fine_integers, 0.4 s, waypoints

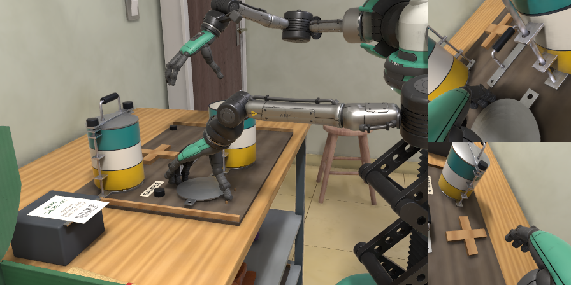R 617 -179 1005, 0 0 -100, 94 35 0, 96, tips 15 -26 115, 22 119 115, 4 120 116, -13 121 113, -28 116 93. L 622 164 836, 0 0 -100, -71 70 0, 96, tips 9 23 117, 22 -114 118, 4 -117 118, -13 -121 112, -29 -117 92. Base. Camera 649 1037 1241, -6 -94 -33, -100 8 -5
61651,-17871,100519,-17883,-25781,-8,9600,1493,-2594,11496,2161,11944,11522,367,12009,11636,-1261,12059,11316,-2833,11647,9292,62221,16420,83585,-12116,28966,49,9600,896,2273,11708,2215,-11428,11810,378,-11661,11840,-1262,-12115,11238,-2853,-11715,9226,0,0,0

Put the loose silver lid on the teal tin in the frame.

61648,-17872,100513,-17883,-25780,-6,9600,1489,-2611,11485,2157,11948,11517,372,12002,11620,-1258,12076,11308,-2847,11756,9231,62149,16444,83553,-12116,28968,60,9398,-37,519,12187,2226,-10234,12204,375,-10749,12178,-1256,-12117,11233,-2843,-11736,9250,-1,3,1
